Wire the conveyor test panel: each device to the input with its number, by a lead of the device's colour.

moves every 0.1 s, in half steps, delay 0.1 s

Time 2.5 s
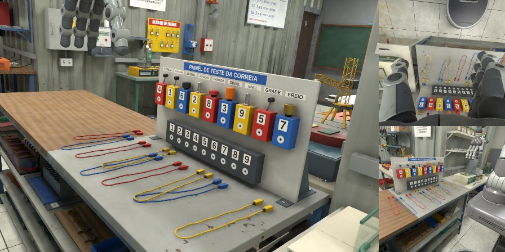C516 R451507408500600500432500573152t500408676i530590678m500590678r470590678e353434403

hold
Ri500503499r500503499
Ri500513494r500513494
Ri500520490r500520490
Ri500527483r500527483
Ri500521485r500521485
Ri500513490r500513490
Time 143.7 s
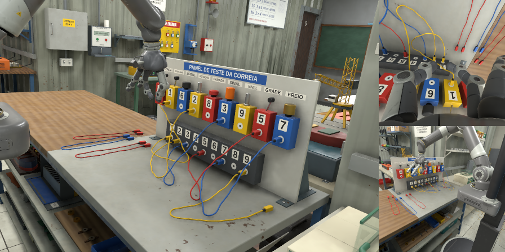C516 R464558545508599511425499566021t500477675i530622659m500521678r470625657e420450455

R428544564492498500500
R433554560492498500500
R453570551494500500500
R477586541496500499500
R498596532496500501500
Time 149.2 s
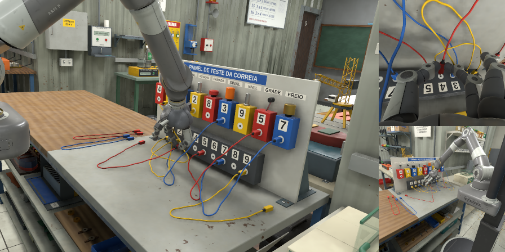C516 R498597520508592539425480563007t500485674i530596676m500515676r470595677e449466435

R533546564
R525536543
R512520522
hold
R500500500
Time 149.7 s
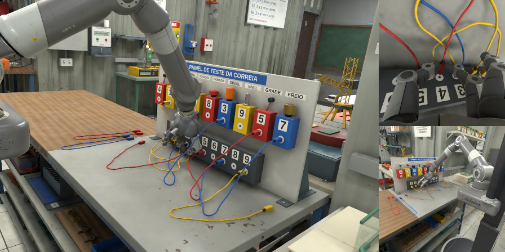C516 R503605530509591541425479563007t500485674i530596676m500515676r470595677e455476442

hold
hold
R501500504
R506498507
R508500508
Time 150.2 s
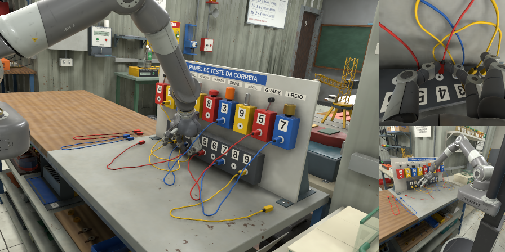C516 R504605531509591541425479563007t500485674i530596676m500515676r470595677e455476443

R508500508
R508500508
R508500508
R510496506
R509492504
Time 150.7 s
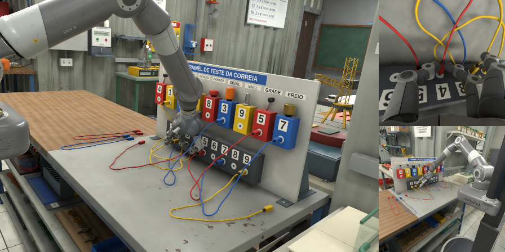C516 R506605533509591541425479563007t500485674i530596676m500515676r470595677e455478444

R511488501
R511486503
R512488505
R515492509
R518494514
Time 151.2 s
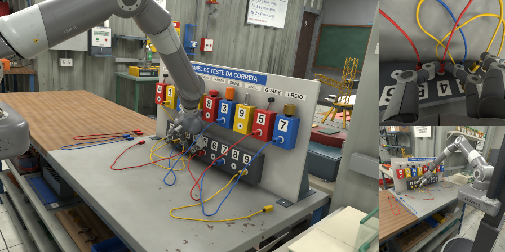C516 R507603533508591540425479563007t500485674i530596676m500515676r470595677e455478444

R521494517
R518494514
R516494514
R516496514
hold
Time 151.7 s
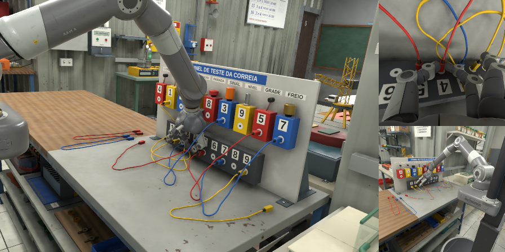C516 R508603534508591540425479563007t500485674i530596676m500515676r470595676e456479445

hold
R508498506t500525487i500502499m500460477r500503498
R502498500t500512495i500513493m500477490r500508496
R502500500t500497501i500520488m500499500r500517490
Rt500491502i500521486m500507502r500522487
R504500501t500491502i500518487m500507502r500523484
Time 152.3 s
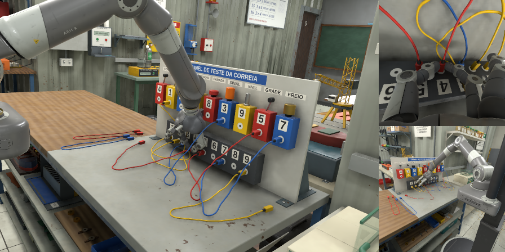C516 R508603534509591541425479563013t500482675i530614665m500518677r470611668e456478444

R504498499t500492501m500507501r500519483
R501498496m500503500r500513487
R498498492t500495501m500500499r500511489
R482492480t500495501m500499500r500508492
R462482464r500506493
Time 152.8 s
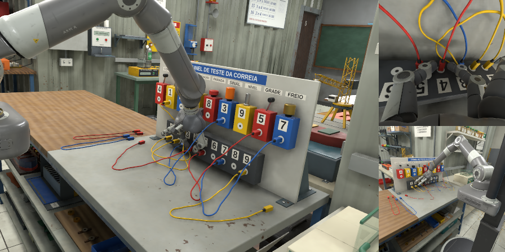C516 R506602532509591540425480563024t500475676i530625657m500523678r470631651e454476443

R443470448t500498501r500501498
R433464439t500501500
R426462438t500502500r500497503
R425462439498498500500r500497503
R422458446494494501500e440438468
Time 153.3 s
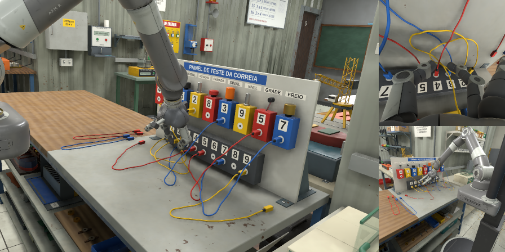C516 R490593518510591541425480563025t500474676i530625657m500522678r470626656e446462433

R421456456492492502500t500501500r500501499e433442480
R414456479490488501500
R410458504487486499500
R413462532485486498500
R419468556485486500500
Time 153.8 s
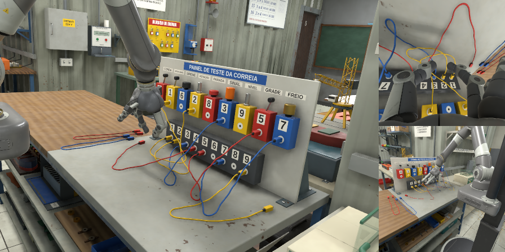C516 R467582511508594534419486557024t500475676i530625657m500522678r470623658e427446430

R430476572485486500500
R440484581485486498500
R449494590485484498500
R454502596485484498500
R463508598485484498500
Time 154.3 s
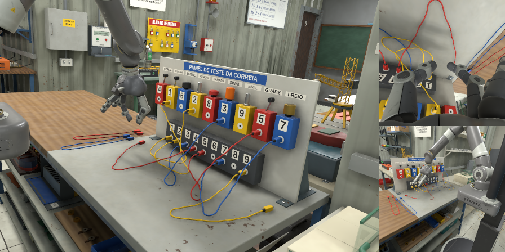C516 R448577536506598520411496545024t500475676i530625657m500522678r470623658e418447450

R469514599487484497500
R477526597487486497500
R489538594489486497500
R501554586491488498500
R513566575491490498500
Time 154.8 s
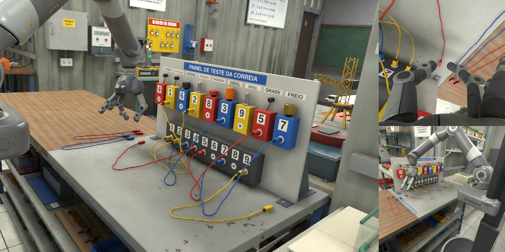C516 R444586562506600507405503533024t500475676i530625657m500522678r470623658e422465475

R523574564493492498500
R530576552497494497500
R530566536
R526548520
R517524508502500500500
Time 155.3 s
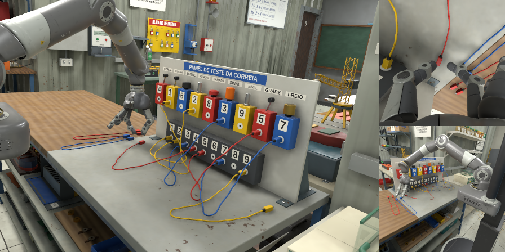C516 R450605575507600503404506528024t500475676i530625657m500522678r470623658e425486490

hold
hold
hold
R500514500500502500500
R500530500500504500500
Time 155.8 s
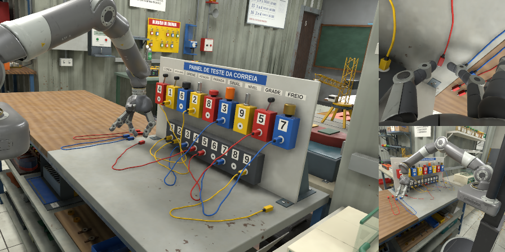C516 R451607575507600503404505529024t500475676i530625657m500522678r470623658e426487490

R500536500
R500530500502502500500
R500522500
R500514500t500505500m500496500r500501499
R500510500t500506500m500495500
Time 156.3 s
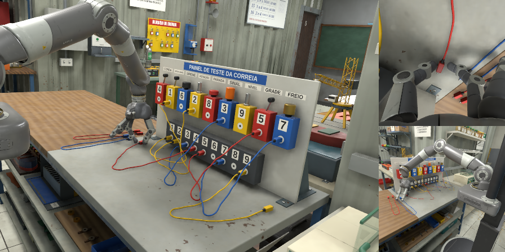C516 R451614575507600504405505530022t500476676i530625657m500521678r470623658e426491492

R502510500
R504512499t500506500m500496501r500502498
R505512497t500506500m500496501
Rt500506500
R505514497t500506497i500498501m500491497r500502498
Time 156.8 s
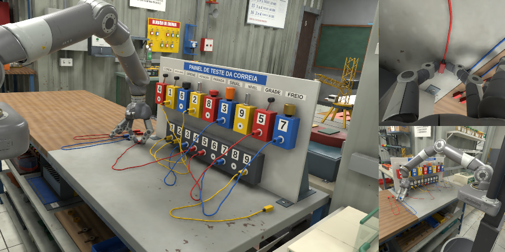C516 R450614575506600505405505530011t500484677i530625657m500518678r470622659e426491492

Rt500517491i500495504m500472487r500499501
R503508497t500528484i500493506m500457475r500496504
R498484492t500530483i500492506m500454472r500493506
R493454489i500492506r500492506
R486420487502504500500i500492506m500455472r500492506
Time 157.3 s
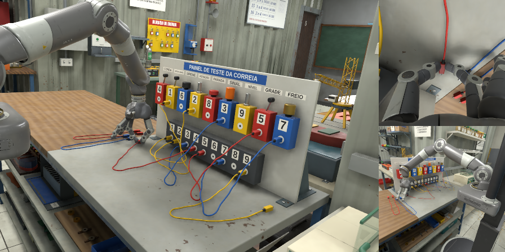C516 R450610574507600504405505530007t500486675i530615664m500516677r470615665e426488490

R481404484504508501500i500492505r500493505
R482398486509516502500i500492505r500494504
R484400486513524501500i500492505
R489404488515528500500i500492505r500497502
R498408492517528502500i500492504r500497502
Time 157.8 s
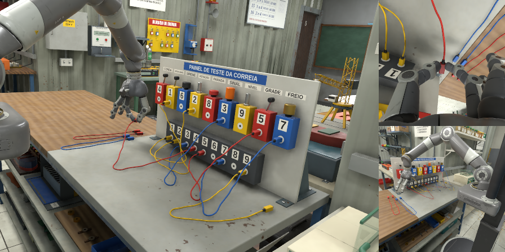C516 R446585571508599512410502544007t500486675i530604671m500516677r470607671e421470480

R514410505517528502500i500493503
R527414518515528502500i500494503r500499500
R543440532511520501500
R552472542506510500500r500499500
R550504541r500496502
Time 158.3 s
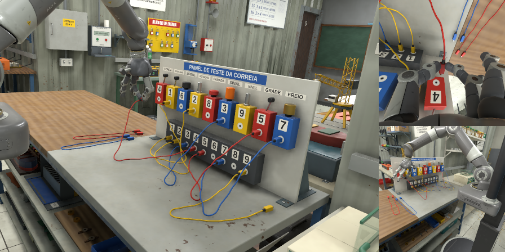C516 R455564577511597524423493564007t500486675i530595676m500516677r470604672e419461473

R539520531
R519516516r500495502
hold
Rr500496502
Rr500496502
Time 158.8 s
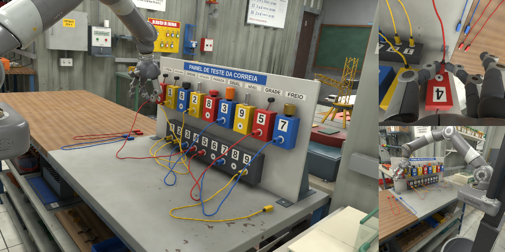C516 R460567581511596524423493564007t500486675i530595677m500516677r470598675e422467477

hold
R502500500500502500500
R505500503500506500500
R508502506500508500500
R510502508
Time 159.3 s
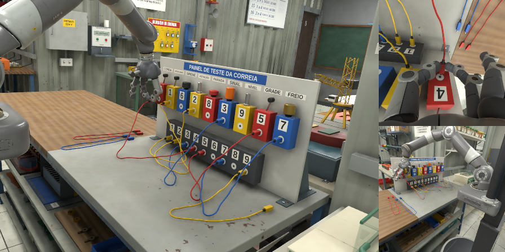C516 R461567582512596523426493567007t500486675i530595677m500516677r470595677e421467478

R510500506
R510500506
R508500508
R508496506
R510492506
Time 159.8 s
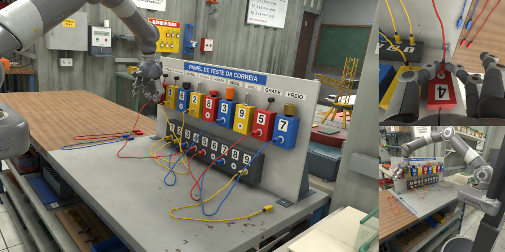C516 R462567583512597523426493567007t500486675i530595677m500516677r470595677e422469479

R510490506
R512490505
R514492507
R517496510
R522496513
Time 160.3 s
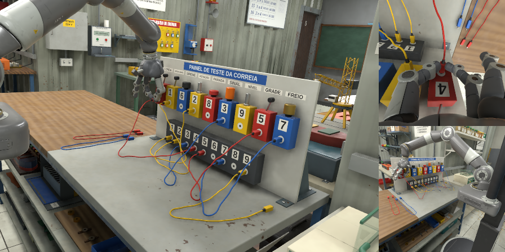C516 R463566584511597523426493567007t500486675i530595677m500516677r470595677e423470479

R527496516
R527498516
R518500508
hold
hold
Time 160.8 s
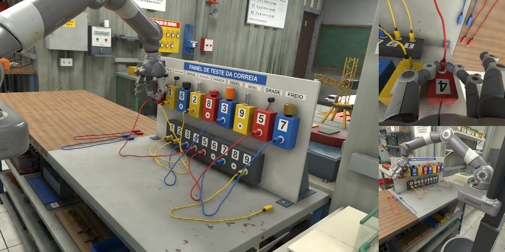C516 R465565585511597523426493567007t500487674i530595677m500517677r470595677e423472481

R513500503
R509500502
R509500502
hold
R507500502
hold
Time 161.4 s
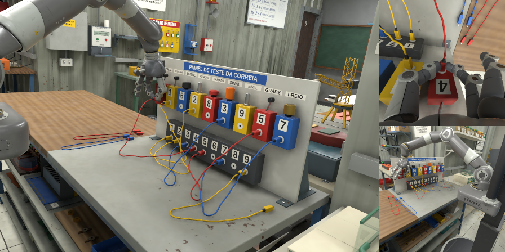C516 R465565585512597523426493567007t500487674i530595677m500516677r470595677e423472481

Rt500522488m500464481
R504500501t500508497m500487495
R502500500t500499500m500501500
R502500500500500500500t500498500m500502500
R502500501t500497500m500502500
Rt500497500m500502500
R500498500t500497500
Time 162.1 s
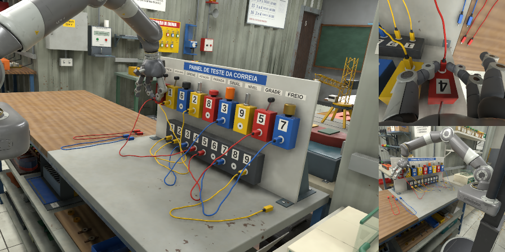C516 R465565585512597523426493567013t500483675i530595677m500520677r470595677e423471480

hold
R497492497t500496500i500515492r500515492
R494474491t500495501i500519489r500522487
R490450486i500519489r500522486
R479430481i500516489m500501501r500515489
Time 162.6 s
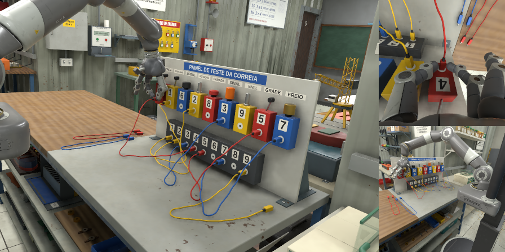C516 R464561584512597523426493567020t500478675i530609669m500521677r470611668e422468478

R464426478i500511491r500509493
R445454485496500501500t500499500i500507494r500506495
R431494495494500501500t500499500
R427534504492500500500i500502498
R430558508490498501500i500501499
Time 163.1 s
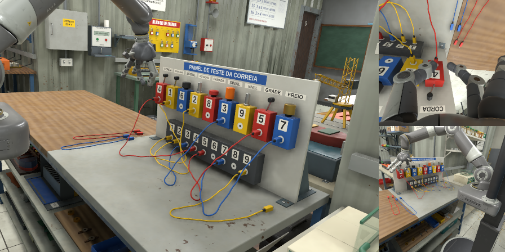C516 R450551581512597521426494567023t500476676i530624658m500522678r470624657e414460475

R438576510488498501500
R449584511488500501500
R462592514490498501500
R477594514490498501500
R488598511490500501500
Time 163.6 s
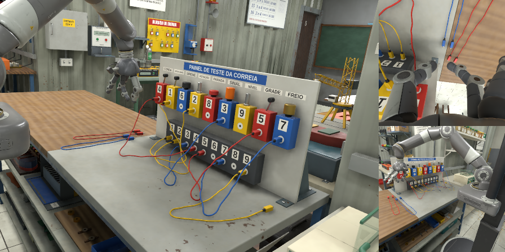C516 R436573584511599511425501566023t500476676i530625657m500522678r470624657e411471487

R496600509492500500500
R500598506494498501500
R503594503
R507576502500500500500
R504554499
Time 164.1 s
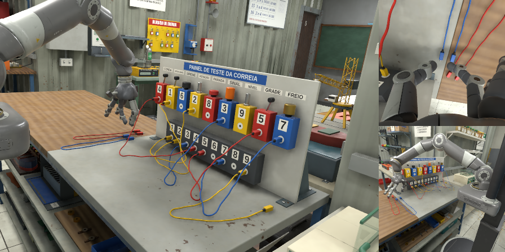C516 R435601586510599504425505566023t500476676i530625657m500522678r470624657e413487497

R502526500
R500506500
hold
hold
R500512500500490500500
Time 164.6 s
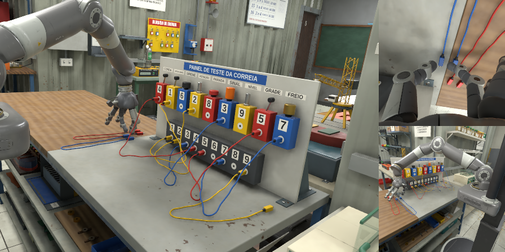C516 R436606586510599504425505566023t500476676i530625657m500522678r470624657e413489498

R502526500500480500500
R502534500500482500500
R502534501500486500500
R500526500500492500500
R500516500t500504500m500495500
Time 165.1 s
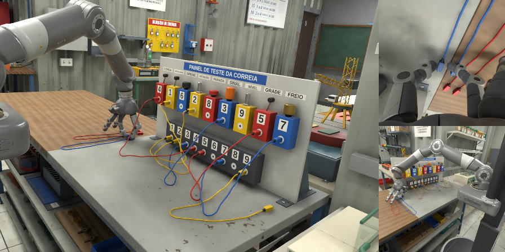C516 R436614586509599505416505555022t500476676i530625657m500522678r470624658e415494499

R502510500t500505500
R502510500m500496500
R505512497500500498500t500505500m500496500
Rt500505500m500496500
R507514496t500499500m500500501
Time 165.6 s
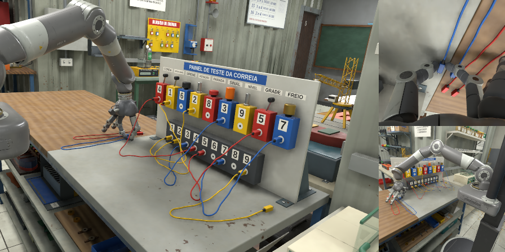C516 R435614586509599506416505554013t500482676i530625657m500518677r470624658e415494499

Rt500510496i500497503m500483494r500499501
R505514497t500522489i500493506m500466483r500495504
R503508495t500531483i500493506m500456472r500491507
R496484491i500492506m500457473r500492506
R487458481i500492506r500492506
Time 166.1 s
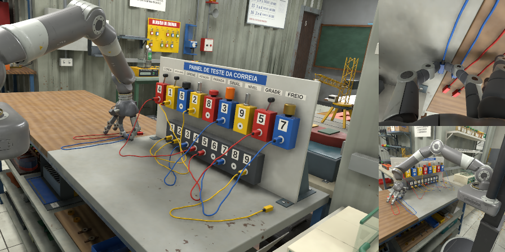C516 R436613585510599505416505554007t500485674i530617663m500515676r470616664e415492499

R474432463i500492506r500492505
R465426443i500492505r500492505
R459436430502500500500i500492505r500492505
R454452419504502499500i500493504r500492505
R452464411503502497500i500492504m500457473r500492505
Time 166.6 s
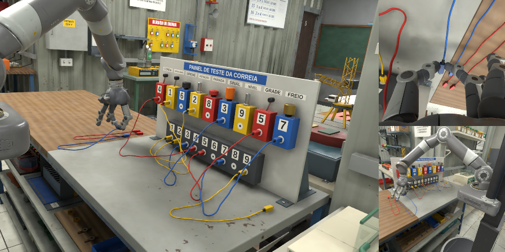C516 R426597569511599508417505555007t500485674i530605672m500515676r470604672e410468485

R458474408501502498500r500493504
R475482403504502499500i500494503
R495486398504504499500i500494502
R513486398503504497500
R528490400503502497500
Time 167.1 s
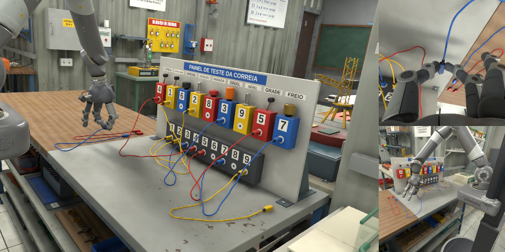C516 R421591542514598513418504557007t500485674i530595676m500515676r470598676e403450467

R540494405505502497500
R551496409505504497500
R558498411505504497500
R563500416505502497500
R566500419505502497500
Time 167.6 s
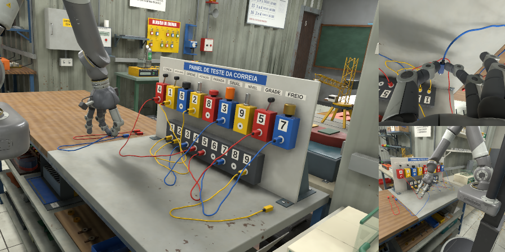C516 R435590517518597519420503559007t500485674i530594676m500515676r470598676e403442451

R569500423505504497500
R574500425505504497500
R577502429507502494500
R581502438507502494500
R584504448505504497500
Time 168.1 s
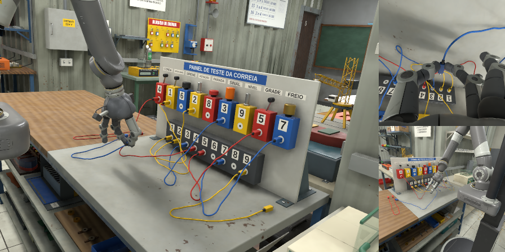C516 R456590496522594524421503561007t500485674i530594676m500515676r470598676e410440439

R592506464505504497500
R599508483507502496500
R597510515507502496500
R590512539505502497500
R588514552505502495500
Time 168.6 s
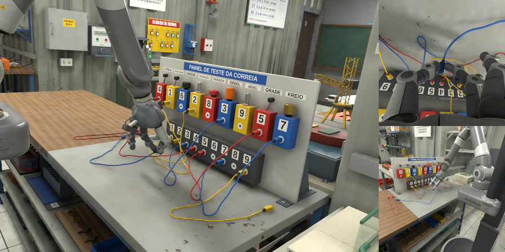C516 R482593496525592529423501563007t500485674i530594676m500515676r470598676e428448433

R590516551505502495500
R590520545505502497500
R592524538505502497500
R593530532505502497500e560558509
R589534527e558562508
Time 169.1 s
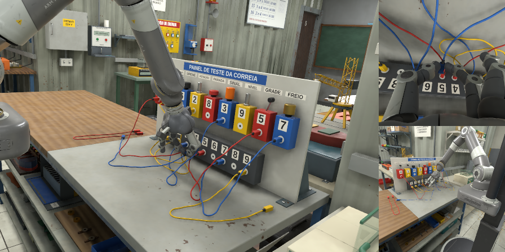C516 R508599507528590533424500565007t500485674i530594676m500515676r470598676e446463436

R573534520e547556507
R551530516e534544506
R525516508e518524506
R507504502e503506503
Re497500511
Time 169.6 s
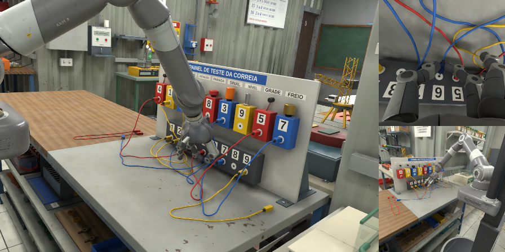C516 R520605510528590534424500564007t500485674i530594676m500515676r470600674e454473435

hold
R501502504
R504502507
R507502511500504500500
R507502513
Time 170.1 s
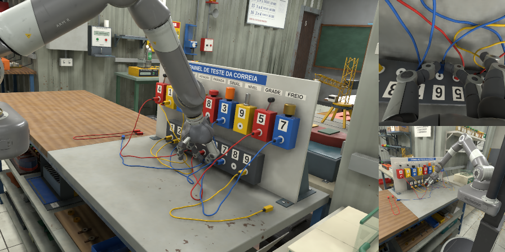C516 R520605510528590534423500564007t500485674i530594676m500515676r470601674e455473435

R508504515
R504506509
hold
hold
hold
R500506502498502500500
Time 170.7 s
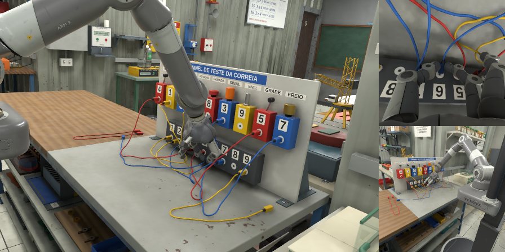C516 R522605512528589535424498565007t500485674i530594676m500515676r470601674e456475435

R503508505
R508506508
R506498509
R504492509
R506486509
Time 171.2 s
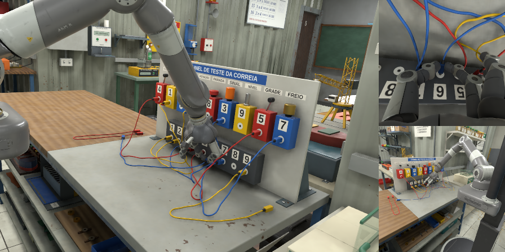C516 R523605513527590536424497565007t500485674i530594676m500515676r470601674e457476434

R506482509
R506486509
R506492509
hold
R504494509501500498500
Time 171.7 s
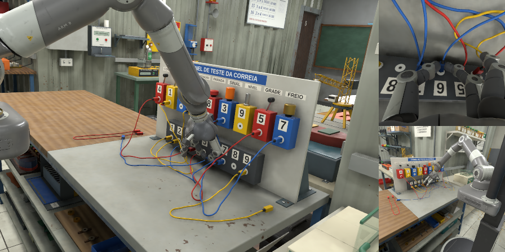C516 R523604513527590534424498566007t500485674i530594676m500515676r470598676e456475435

hold
hold
R506488509
R507486513
R513488517
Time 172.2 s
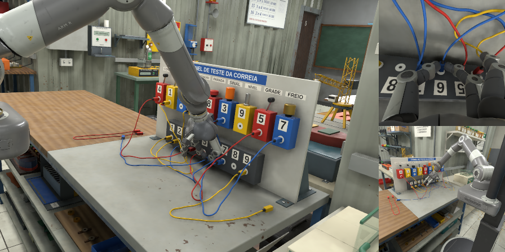C516 R523603513527590534425498566007t500485674i530594676m500515676r470598676e456475435

R518492520
R513496519
hold
hold
R507500513
R506500509
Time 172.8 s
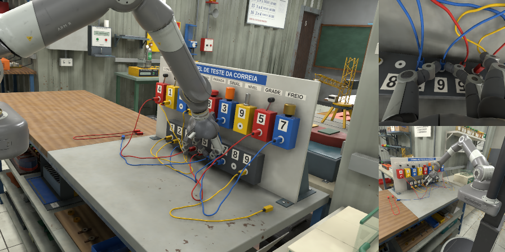C516 R524602514528590534425498566006t500486674i530594676m500515676r470598676e456475435

R504500509
hold
R506500509
hold
R506500507t500527485i500501500m500458474
R503500505t500519491i500508497m500467483r500504498
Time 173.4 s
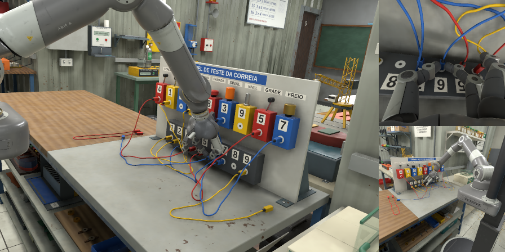C516 R524602514528590534425498566006t500486674i530594676m500515676r470598676e456475435

R501502504t500503498i500521489m500489496r500515491
Rt500492502i500521487m500505502r500517489
R503500503t500490502i500523483m500507502r500521485
Rt500490502i500517486m500508502r500515488
Rt500492502i500510492
